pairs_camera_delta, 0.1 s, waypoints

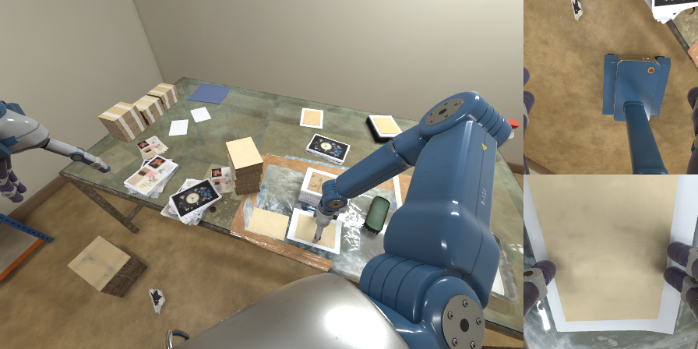R 220 210 789, -1 64 77, 30 -73 61, 92, tips 0 -55 146, 12 53 147, -12 53 146. L -408 9 402, -1 63 77, 90 -33 28, 126, tips 0 75 145, 12 -74 147, -12 -74 147. Camera 768, 1 -63 -78

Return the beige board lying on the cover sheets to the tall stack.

R: position x=+0 y=+1 z=+2 rotation rx=+0.5 ry=-0.1 rz=-0.3 grip=+1 thumb thumb_x=+0 thumb_y=-1 thumb_z=+0 index index_x=+0 index_y=+1 index_z=+0 middle middle_x=+0 middle_y=+1 middle_z=+1 | L: position x=+0 y=+0 z=+0 rotation rx=+0.1 ry=+0.0 rz=+0.0
